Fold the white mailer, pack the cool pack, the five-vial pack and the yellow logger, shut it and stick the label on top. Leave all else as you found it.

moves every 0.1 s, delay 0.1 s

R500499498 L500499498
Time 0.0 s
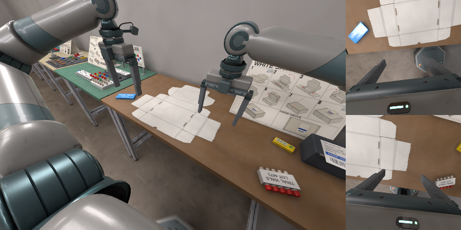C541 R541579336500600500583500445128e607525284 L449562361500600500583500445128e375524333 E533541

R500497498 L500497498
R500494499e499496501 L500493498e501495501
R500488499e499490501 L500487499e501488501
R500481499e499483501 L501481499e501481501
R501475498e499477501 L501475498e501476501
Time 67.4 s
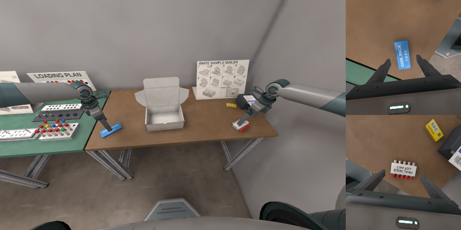C548 R617646369495599509587500549128e652556287 L395648360503600502562500422092e352545293 E496547

L500534499
L500524500e506510508
L500515499501500500460
L500508498501500500460
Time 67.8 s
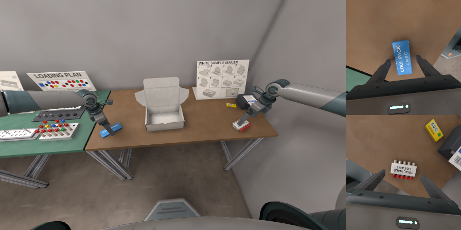C548 R617646369495599509587500550128e652556286 L395659360503600502562500422092e354549295 E496547

L499503498501500500460
L500501498500500500490
L499499499
L499493499
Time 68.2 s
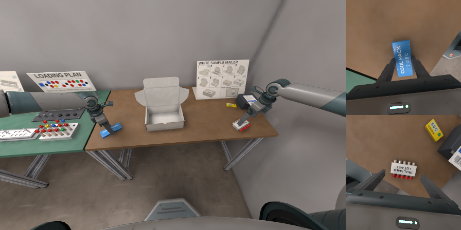C548 R617645369495599509587500549128e652556286 L395660360503600502562500422057e354549296 E496547

L499484499500500500492
L500465499
L500452499
L500458498
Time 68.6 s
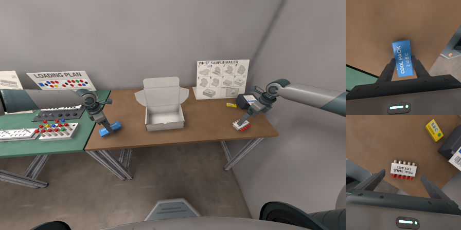C548 R617645369495599509587500550128e652556286 L395652359503600503562500422057e352545293 E496547

L500475498
hold
hold
hold
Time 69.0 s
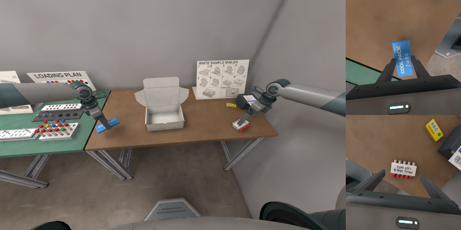C548 R617645369495599509587500549128e652556286 L395646359503600502562500422057e351543292 E496547

hold
L501481499500496500500e501491500
L506464500500491500500e503482501
L526453506500481500500e512474511
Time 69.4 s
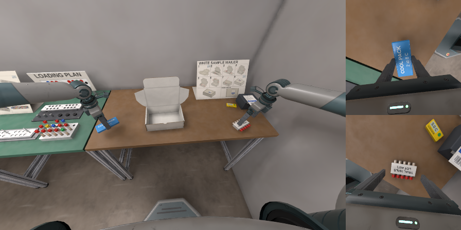C548 R617645369495599509587500549128e652556286 L395641360503600502565500424057e351541291 E496547

L548456511500472500500e525474526
L570470517499465500500e540478542
L581483521500462500500e551484551
L587494521500461500500e560488555
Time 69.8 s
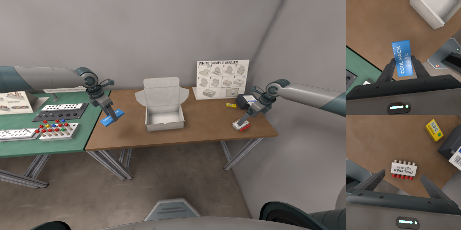C548 R617645369495599509587500549128e652556287 L414630365501600503587500451057e361533302 E496547

L588497521501461500500e564492553
R499498498 L588498521501461499500e568495550
L587499520501463499500e571498546
L583501520501470499500e571502541
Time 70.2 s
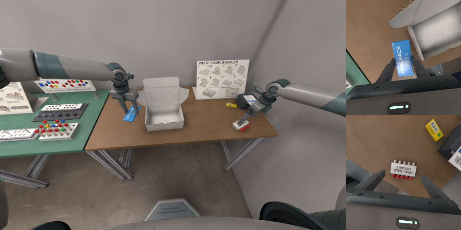C548 R617645369495599509587500550128e652556286 L443630372500600503600501493057e383530318 E496547

L576504518501480499500e568506535
L561512514501489499500
L543523510
L523538508
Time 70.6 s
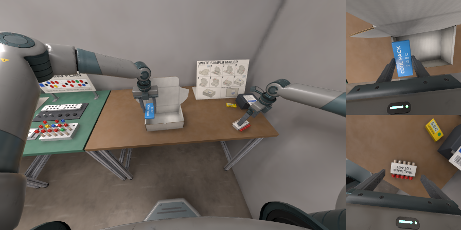C548 R617646369495599509587500549128e651556286 L465633377499600503599501512057e402532328 E496547

L509550507
L501556506e514539509
L498555504e514537508
L499543502
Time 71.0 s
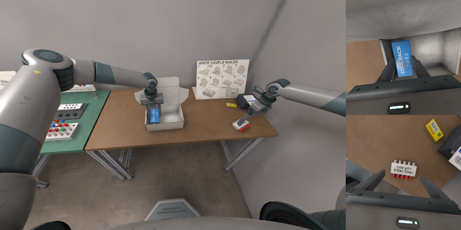C548 R617645369495599509587500550128e652556286 L468651380500600503599500512057e407544331 E496547

L499530499
L499516498
L499508499
hold
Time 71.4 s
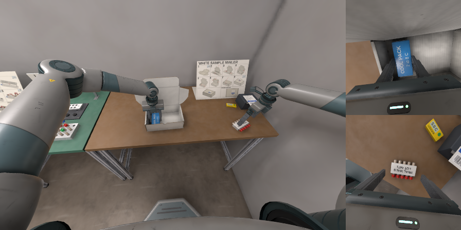C548 R617646369495599509587500549128e652556286 L467659380500600504599500512057e408550332 E496547

L499501499500500500510
L499501499500500500509
hold
L499499499
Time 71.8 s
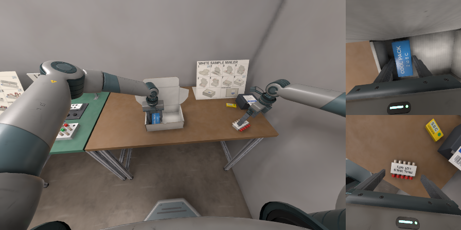C548 R617646369495599509587500549128e652556286 L467660380500600503599500512066e409550332 E496547

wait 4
L499499498
hold
hold
hold
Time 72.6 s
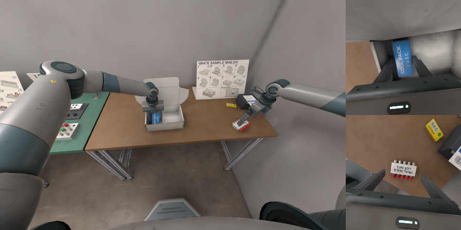C548 R617646369495599509587500549128e652556286 L467660380500600504599500512066e408550332 E496547

R498515500500501500500 L499487499
R497530501 L499475499
R497539501 L499459499
R497534501 L499450499500501500500e495469496
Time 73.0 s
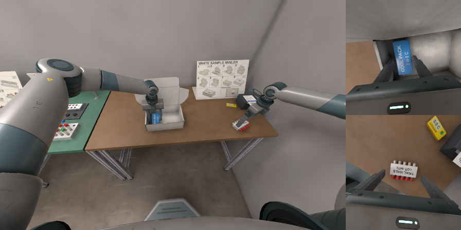C548 R616653369495599509587500549128e650559288 L467654380500600504599500512066e407547331 E496547

R499524500 L496444498500506499500e489467493
R498514499501501500472 L492443497500514497478e482469490
R499507498 L480448495500523495500
R498501498 L467455494501531493500
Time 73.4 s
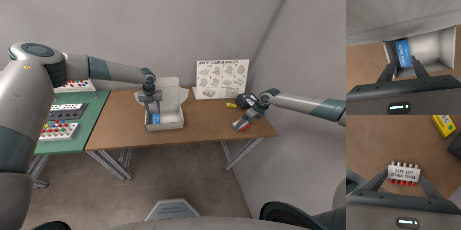C548 R616659370495599509588500548107e649561289 L465635380503600504600497499044e400535328 E496547

R499494498 L455465492502536492500
R499484499e500494501 L449473491503539492500
R499465500e502485499 L447477490504539492500
R499451499 L446478490505539492500e447508467
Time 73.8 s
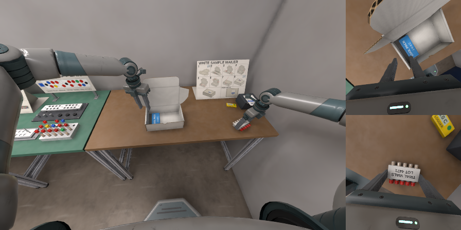C548 R616656370495599510588500548106e650559288 L450625377513599504590490458044e381534318 E496547

R499458498 L446478492506539492500e452509467
L447477498507539492500e460509470
R499491499 L457476513508538492500
L470475529509538491500
